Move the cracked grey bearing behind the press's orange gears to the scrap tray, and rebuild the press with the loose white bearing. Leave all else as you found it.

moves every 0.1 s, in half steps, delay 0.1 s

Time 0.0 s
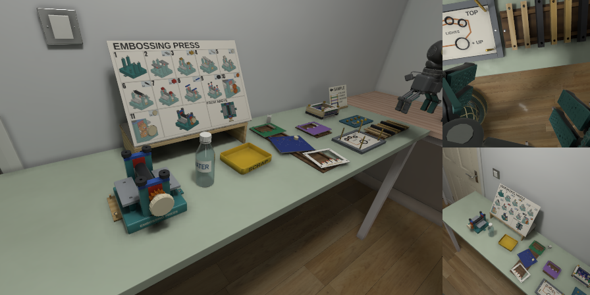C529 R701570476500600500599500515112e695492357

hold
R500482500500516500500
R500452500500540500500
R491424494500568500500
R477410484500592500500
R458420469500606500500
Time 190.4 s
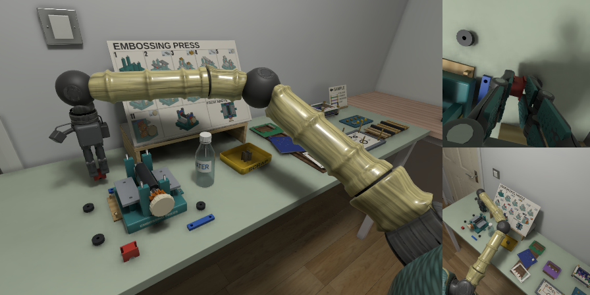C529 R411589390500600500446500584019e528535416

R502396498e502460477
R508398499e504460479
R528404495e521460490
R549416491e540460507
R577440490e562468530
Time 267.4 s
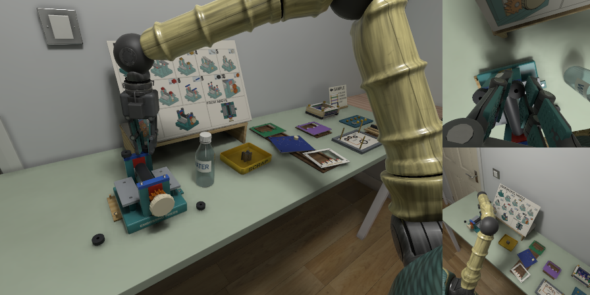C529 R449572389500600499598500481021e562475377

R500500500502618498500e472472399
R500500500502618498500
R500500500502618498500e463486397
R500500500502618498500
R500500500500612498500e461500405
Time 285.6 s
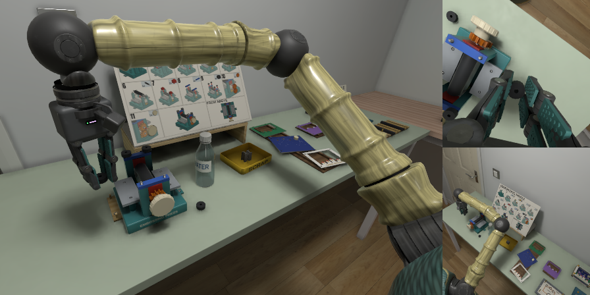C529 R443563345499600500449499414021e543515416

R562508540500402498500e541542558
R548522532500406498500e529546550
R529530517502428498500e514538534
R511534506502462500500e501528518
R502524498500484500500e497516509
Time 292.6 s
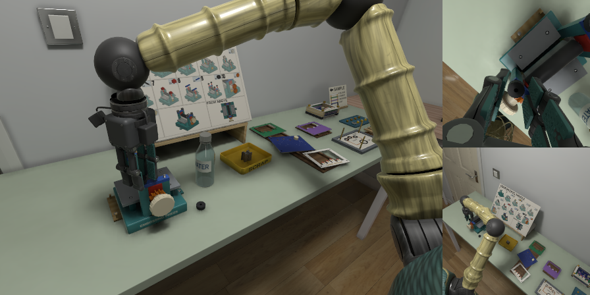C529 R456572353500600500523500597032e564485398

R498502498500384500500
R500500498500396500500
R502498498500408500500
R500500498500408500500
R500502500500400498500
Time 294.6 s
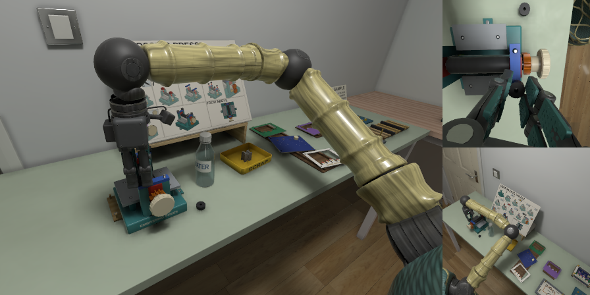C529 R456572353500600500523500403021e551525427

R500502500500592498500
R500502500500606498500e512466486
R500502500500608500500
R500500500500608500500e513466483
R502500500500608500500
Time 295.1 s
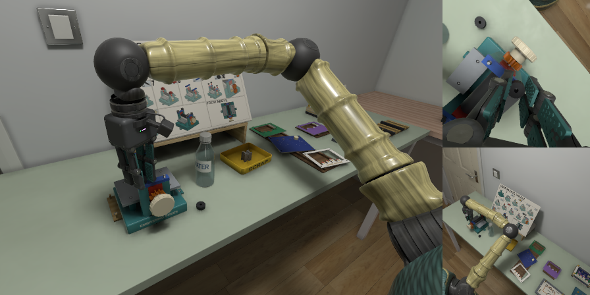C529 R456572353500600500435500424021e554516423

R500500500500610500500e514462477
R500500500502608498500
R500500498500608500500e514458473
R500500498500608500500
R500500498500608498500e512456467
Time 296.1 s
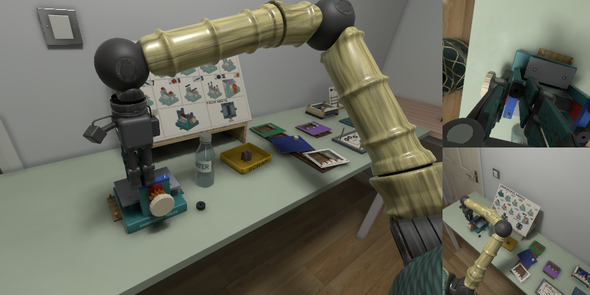C529 R456572353500600499466500594021e562491405

R500502500500618500500
R500502500500618500500e512446431
R500502500502620498500e509446425
R500502500502618498500
R500502500502618498500e506450408
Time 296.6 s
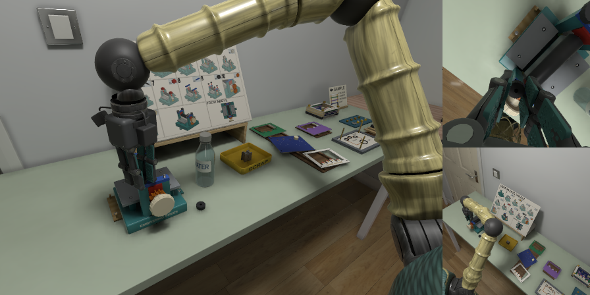C529 R456572353500600499570501571021e566477386

R500502500502618500500
R500502500502618500500e500456396
R500502500502620498500
R500502500502618498500e492468386
R500502500502618498500
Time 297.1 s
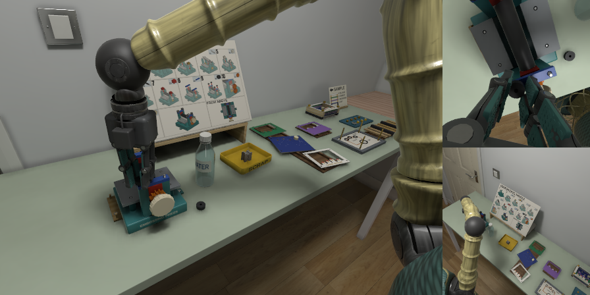C529 R456572353499600499595500468021e567466359

R500502500502618498500e485482381
R500502500502618498500
R500502500502618498500e476496378
R500502500501618496500
R500502500502606498500e472510389
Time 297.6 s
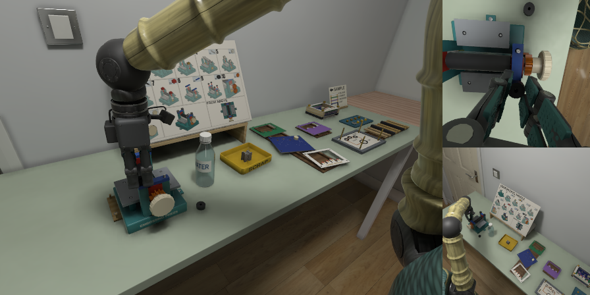C529 R456572353499600499512499401021e562464327

R500502500502564498500
hold
R502502500502502500500
hold
R502502500502498500510
R502500500
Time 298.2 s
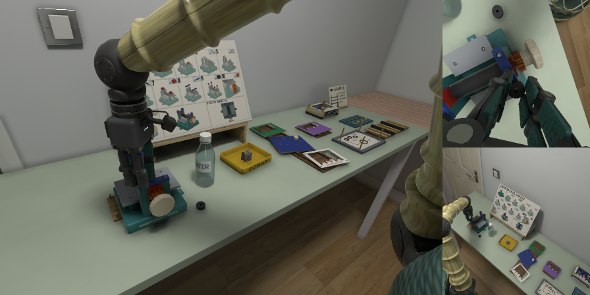C529 R456572353500600499484499401021e560465318

R502498500502484500500
R500498498500442500500
R500500500500402500500e520492600
R500502502500384500500
R500500500500382500500e519504620
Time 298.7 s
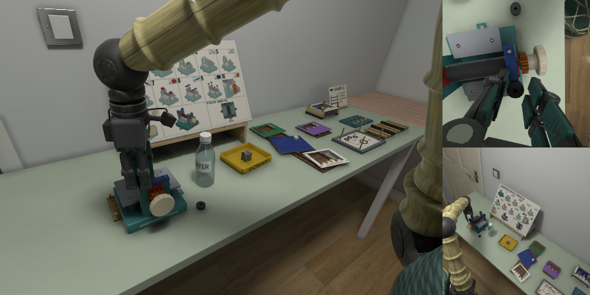C529 R456572354500600500535500406031e564463335

R499498496500382500500
R500498500500382500500e511518620
R500500502500382500500
R500502500500382500500e502532615
R500500498500382500500
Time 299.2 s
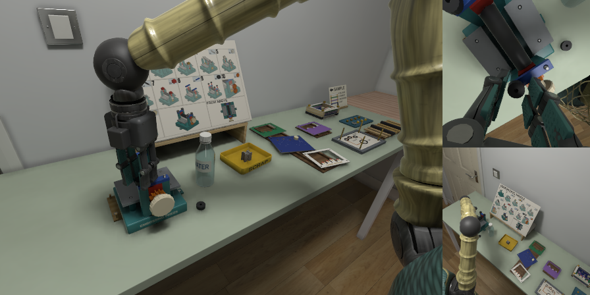C529 R456572354500600500600500491031e567469367

R500500500498382498500e496544604
R500500500500384498500e493550599
R498500500500382500500
R500500498500382500500e490554583
R502500498500382500500
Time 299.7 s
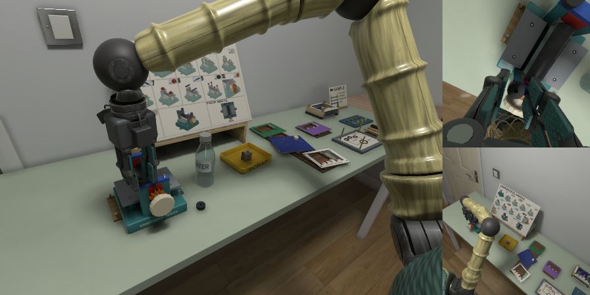C529 R456572353500600500552500586031e565482393

R500502500500382500500e486556571
R500500498500382498500
R500500498500384498500e482554558
R500500498500386500500
R500500500500388500500e484552548
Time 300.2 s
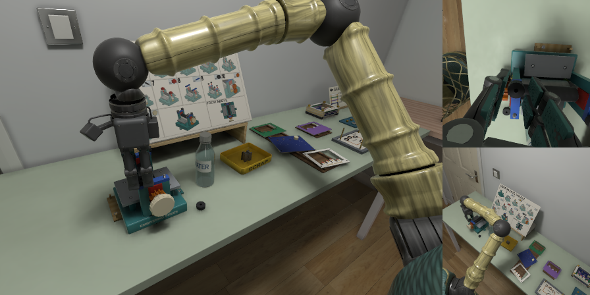C529 R456572353500600500447500585031e561496409

R500500500500388500500
R500502500500390500500
R502500498500392498500e483546531
R502500498500392498500
R498502500500392500500e485544527
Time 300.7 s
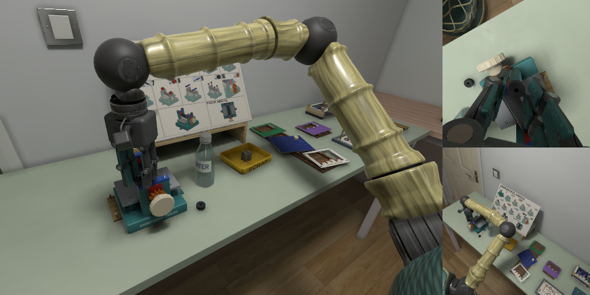C529 R456572353500600500400500496031e556509419

R500500498500394500500
R500498498500392500500e484540523
R500500498500392500500
R500502500500392500500e485540519
R500500500500392500500
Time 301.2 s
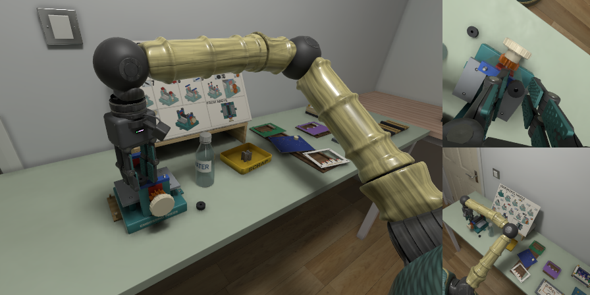C529 R456572353500600500451500413031e552519425

R500500500500392500500e486536515
R500500498500398498481
R500502498500438498500
R500502498500486500500
R500502500500540500500e504494499
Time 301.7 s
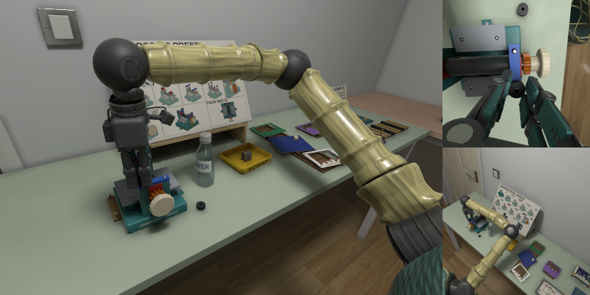C529 R456572353500600500526500404021e550525427

R500502500500584500500
R500502500500604500500e514468487
R500502500500608500500
R502502500500608500500e514466485
R502502498500610500500
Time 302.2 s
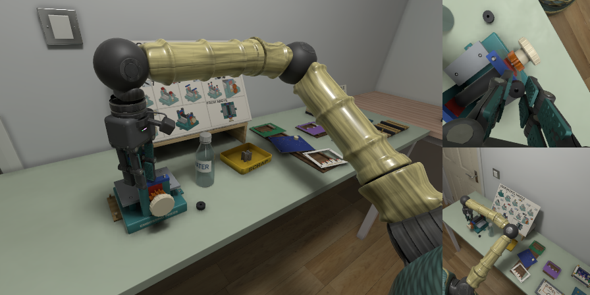C529 R456572353500600500448500415021e553517424

R500502498500608500500e515462479
R500502498500608500500
R500502498500608500500e514462477
R500502498500606500500
R500502498500608500500e513458471
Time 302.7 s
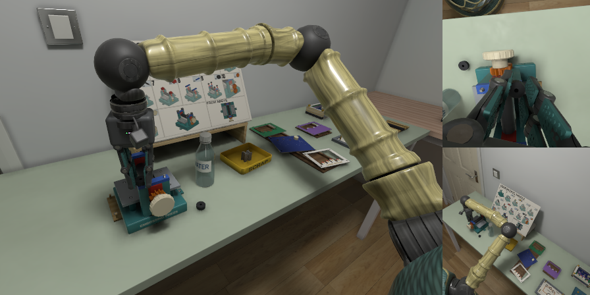C529 R456572353500600500400500500021e557506417

R500502498502610500500
R500502498500612500500e513452461
R500502498500614500500
R500502498500614498500e514452453
R500502498500614498500
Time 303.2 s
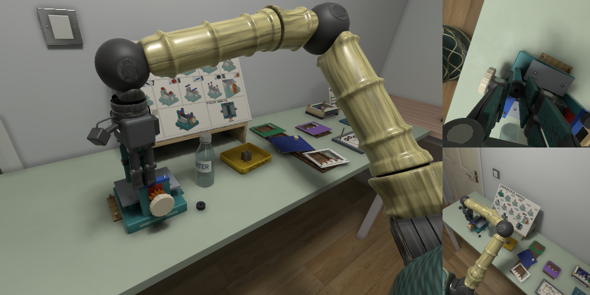C529 R456572353500600500451500587021e562493407

R498502498500616500500e512448443
R498502498502618500500
R498502500500618500500e512446429
R498502500502620500500
R500502500502620500500e507448413
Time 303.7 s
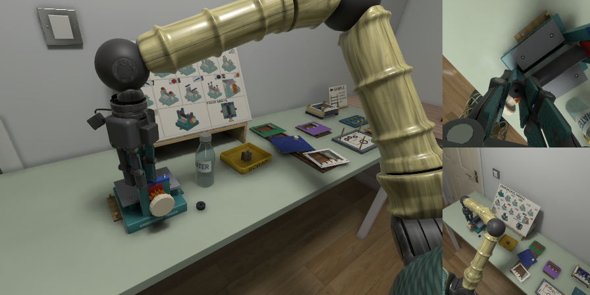C529 R456572353500600499556501583021e565479388

R498502500502618500500
R500502500502618498500e503454400
R500502500502618498500
R500502500502618498500e497464389
R500502500502618498500
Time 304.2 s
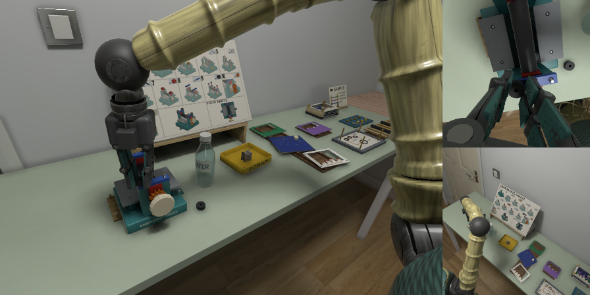C529 R456572353500600499599500486021e566467362

R500502500502618498500e487476382
R500502500502618498500
R500502500502620498500e480492378
R500502500502618498500
R500502500502614498500e475506381
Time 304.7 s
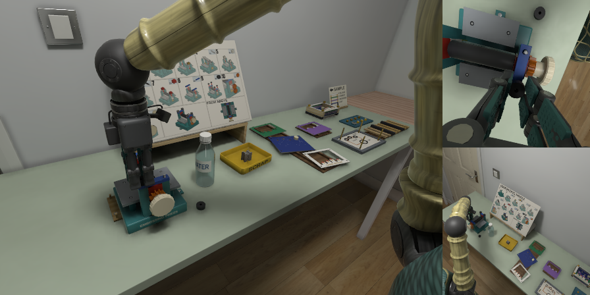C529 R456572353500600499530499405021e563464331

R500502500504578499500
R500502500504532499500
hold
hold
R500500500502496498510
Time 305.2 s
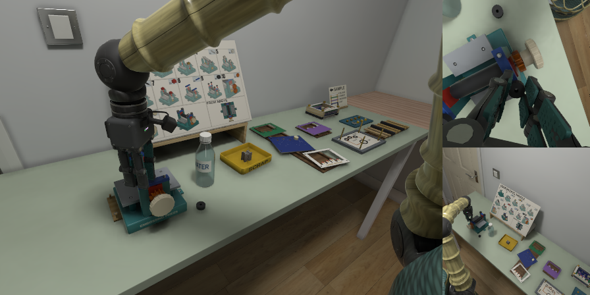C529 R456572353499600499483499401021e560464320

R500500500502486498500
R500500500502450500500e513494551
R502500498500412500500
R502500502500394500500
R500500500500390500500e518502611
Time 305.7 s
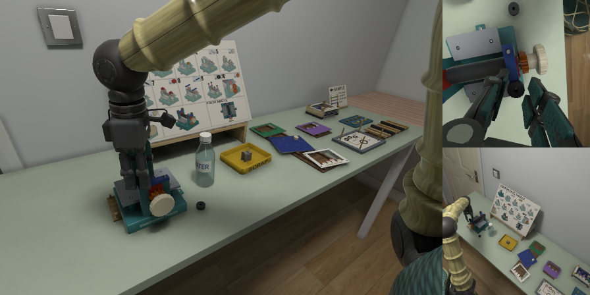C529 R456572354500600500529500404031e563463335

R499498496500390500500
R500500500498392500500e512516612
R500500500498392500500
R498500500500390500500e505528609
R500498500500390500500
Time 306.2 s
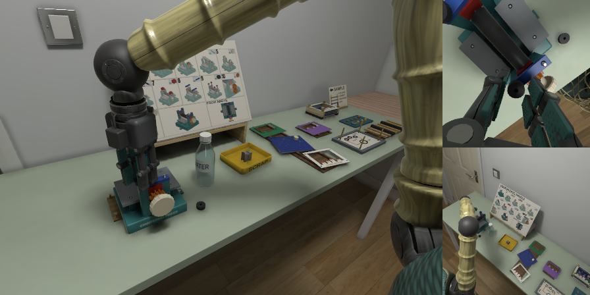C529 R456572353500600500597500477031e566468365

R500500500500392500500e499538598
R500500500500394500500
R500500500500392500500e493546589
R500500498500390498500
R500502500500390498500e488552579
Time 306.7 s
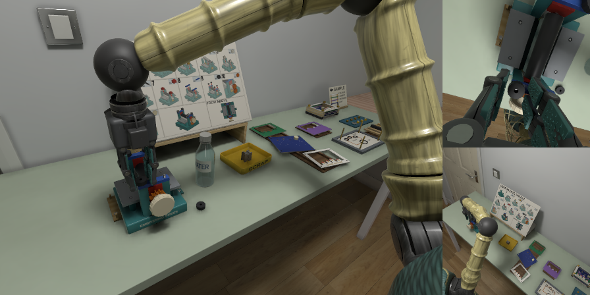C529 R456572353500600500570500572031e565479389

R500502498500392500500
R502500500500400500481e489548563
R502500498500440500500
R500502498498492500500
R498502500500548500500
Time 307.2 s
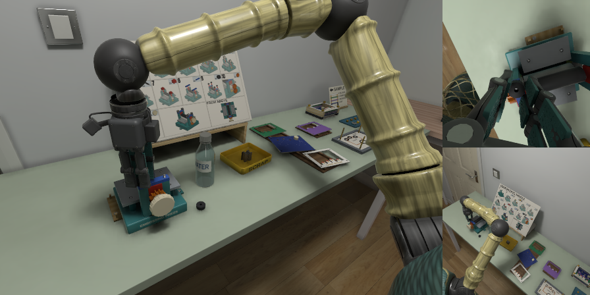C529 R456572353500600500499500600021e563488402

R498504500500592500500e509458446
R498504500500612500500
R498504500500618500500e510448419
R498504500500620500500
R498504500500620500500e505452404
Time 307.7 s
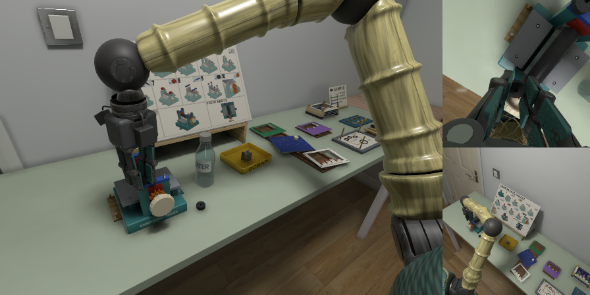C529 R456572353500600499578501563021e566476383

R498504500502620498500e501456400
R498504500502616498500
R498504500502592500500e496470411
R500502500502564500500
R500502500502554500500
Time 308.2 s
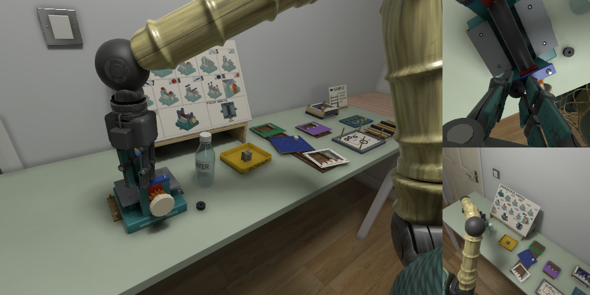C529 R456572353500600499596500471021e566467360

R500504500502552498500
R500504500502554498500e493490448
R500504500500552500500
R500500500500500500500
hold
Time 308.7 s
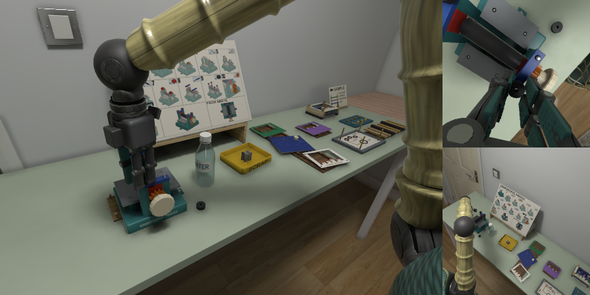C529 R456572353500600500575500434021e566465351

hold
hold
hold
R500500500500498500510
hold
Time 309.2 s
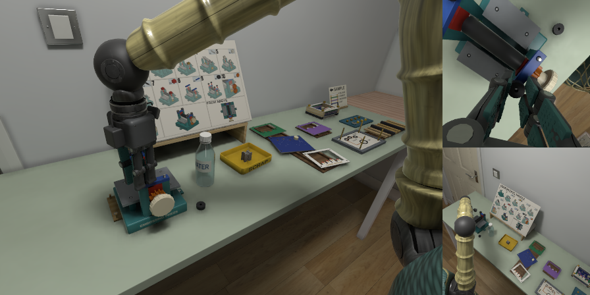C529 R456572353500600500580500441022e566465352

hold
hold
hold
R500484500500490500500
R500460500500474500507
R518454507502448500500e532502553
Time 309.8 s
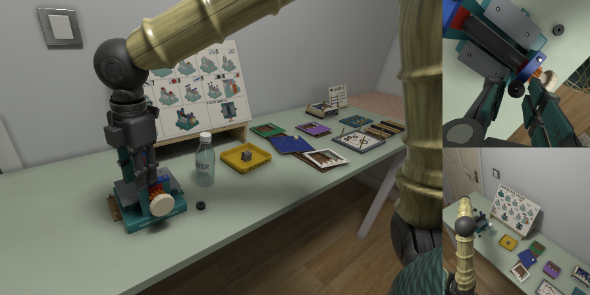C529 R456570353500600500584500446032e567465354

R540468517502420500500e548510589
R558484528500404498500e563518613
R569494534498396498500e568528622
R573500534500396498500e571536624
R577504535500396500500e570546622
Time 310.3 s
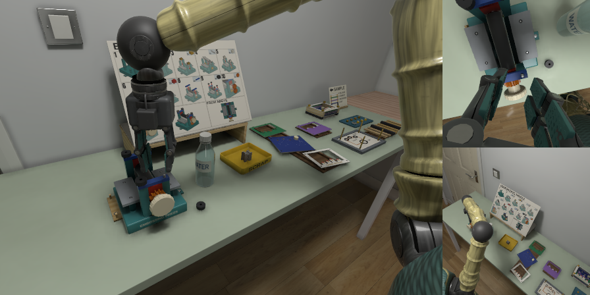C529 R469564360500600500597500524038e584470383

R571510534500396500500e563554617
R564518529500394498500e548564611
R549530522500396498500e528568601
R535538516500394498500e512570589
R522550508502398498500e493568576
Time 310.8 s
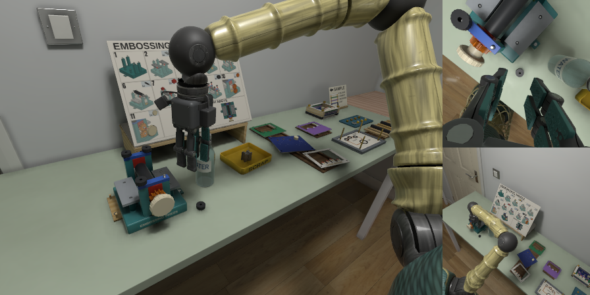C529 R486569367499600500533500594038e596488412

R509564503502402498500e479568567
R502576500500408498500e472564558
R500580500500414500500e470558550
R500580500500440500500e474546535
R502578500500474500500e475532521
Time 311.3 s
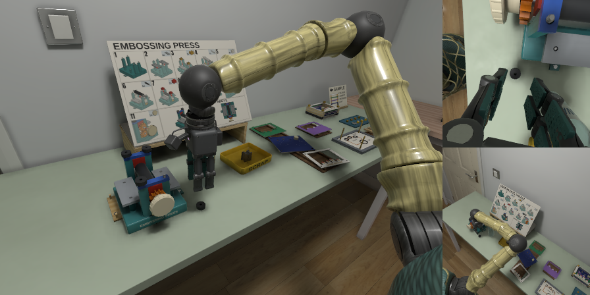C529 R488588368500600501449500586038e589504427

R500554498e483516509
R502522498e494504503
hold
R500498500
hold
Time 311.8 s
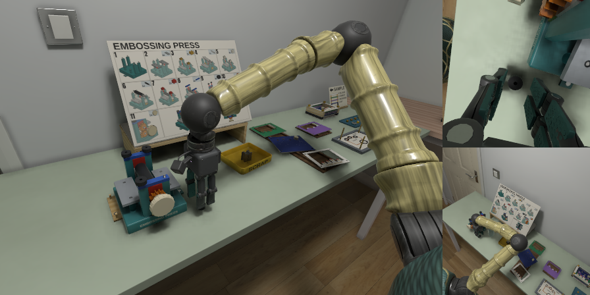C529 R488597368500600501445500583038e587506428

hold
R500516498500500500496
R500530498
R500532498
R500522498
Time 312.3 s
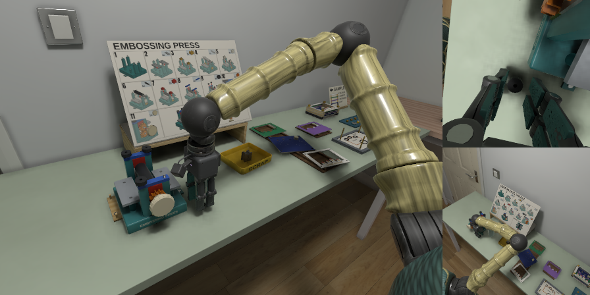C529 R488602368500600500445500583034e585507428

hold
R500502500
R500500500500500500478
hold
hold
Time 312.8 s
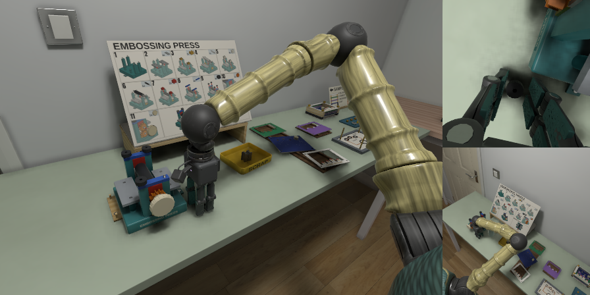C529 R488604368500600500445500583023e585507428

hold
hold
hold
R500472498
R500442498e520490497
R502414498e527486493
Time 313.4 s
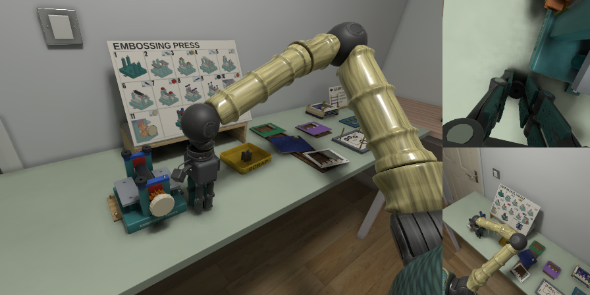C529 R488600368500600500445500583021e587505428

R500400500e528480489
R500394500e526476485
R497392496e521472480
R489398494500502498500e510470476
R480412491500498498500e495474474
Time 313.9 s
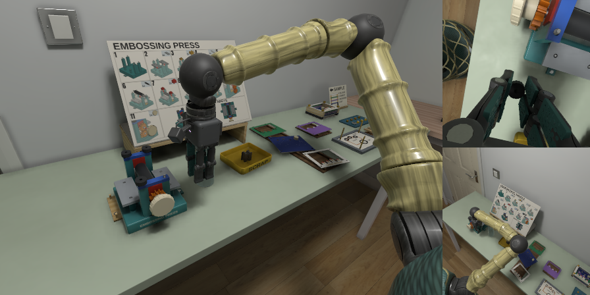C529 R488572368500600500445500583021e593499423

R472448489500484498500e479486483
R468482489500466500500e467502496
R470500489500438500500e461518511
R474502490500412500500e461530519
R474502490500402500500e461534521
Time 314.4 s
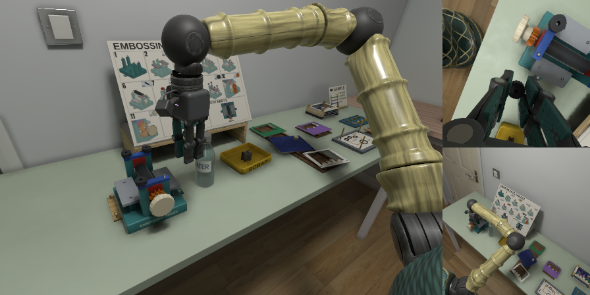C529 R480563365501600500419500559021e585501423

R474500488498400500500e459536520
R472500489498402500500e460534517
R474500490500402500500e460532513
R474500490500402502500e461530511
R476502490500402500500e463530511
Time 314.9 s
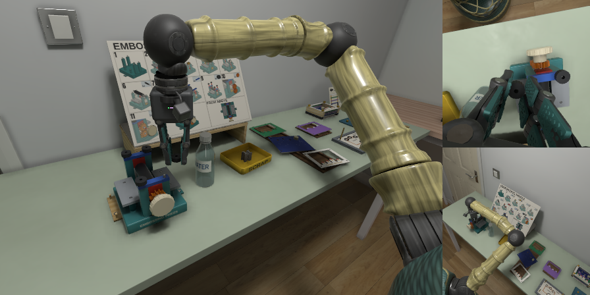C529 R473563363501600500405501470021e573509427

R478502490500400500500e463532511
R478504492498400500500e465532510
R483508495498402500500e472532511
R489510496500400500500e476534512
R493514497500400500500e480536514
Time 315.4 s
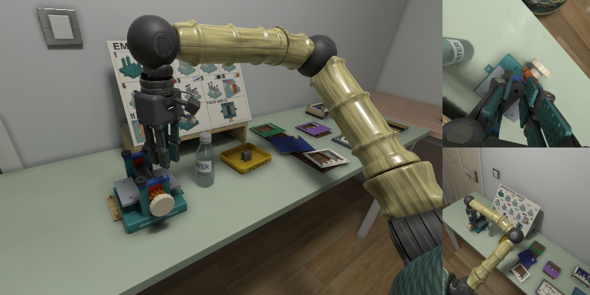C529 R468564361501600500468500405021e565518430

R497518496500406500500e484536515
R500524498500434500500e490528514
R500524500500464500500e494520511
R500514498
hold
